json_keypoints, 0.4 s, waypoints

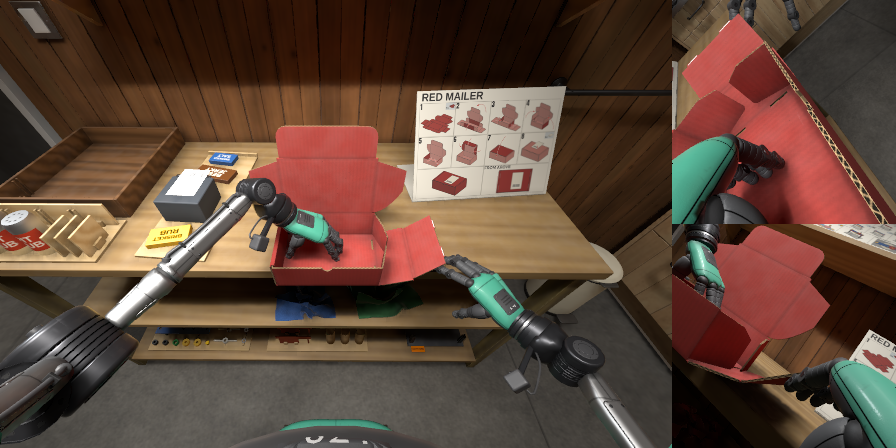R 387 -245 878, 55 39 -74, 64 37 67, 96, tips 15 -13 123, 21 105 124, 4 106 125, -13 107 122, -29 104 102. L 480 55 879, 6 4 -100, -1 100 4, 96, tips 15 11 123, 21 -104 125, 4 -104 125, -13 -105 122, -28 -103 103. Base. Head 0 45. Camera 95 1 1403, 68 0 -73, 0 -100 0
{"right": {"points": [321.3, -292.3, 966.8, 349.8, -266.8, 839.1, 424.2, -223.8, 917.0], "thumb": [15.1, -12.6, 122.9], "index": [20.8, 105.1, 124.4], "middle": [3.6, 105.8, 125.3], "ring": [-12.6, 107.0, 121.6], "little": [-28.5, 104.4, 102.2]}, "left": {"points": [472.3, 49.7, 998.9, 478.9, 112.7, 881.7, 480.5, -3.2, 876.9], "thumb": [14.9, 10.8, 123.5], "index": [21.4, -103.7, 124.9], "middle": [4.0, -104.0, 125.5], "ring": [-12.6, -105.0, 122.0], "little": [-27.8, -102.8, 103.1]}, "base": [0.0, 0.0, 0.000], "head": [-0.001, 0.785]}

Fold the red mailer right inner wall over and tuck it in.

{"right": {"points": [353.8, -252.8, 1034.0, 371.1, -228.6, 904.0, 437.9, -167.0, 976.2], "thumb": [15.2, -12.6, 123.0], "index": [21.3, 106.6, 123.7], "middle": [4.0, 106.3, 124.9], "ring": [-12.7, 107.2, 121.5], "little": [-28.5, 104.4, 102.3]}, "left": {"points": [472.7, 46.8, 990.5, 478.0, 113.2, 875.1, 479.4, -2.5, 866.8], "thumb": [15.0, 10.0, 123.5], "index": [21.3, -103.6, 125.3], "middle": [3.2, -111.2, 126.0], "ring": [-12.6, -105.2, 122.0], "little": [-27.8, -103.2, 102.9]}, "base": [-0.1, -0.1, 0.000], "head": [-0.003, 0.785]}
